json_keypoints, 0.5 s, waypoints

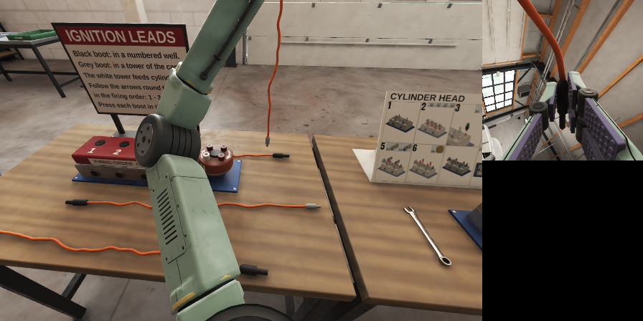R 801 -116 721, 67 -44 60, -50 34 80, 11. Base. Camera 240 9 502, 76 8 -65, 11 -99 0
{"arm": {"points": [720.6, -63.6, 648.2, 808.5, -121.3, 708.0, 792.7, -110.8, 733.1]}, "base": [0.0, 0.0, 0.000]}

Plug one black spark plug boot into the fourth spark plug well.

{"arm": {"points": [719.8, -62.7, 649.8, 805.5, -119.4, 712.6, 795.6, -112.8, 728.9]}, "base": [0.0, -0.2, 0.000]}
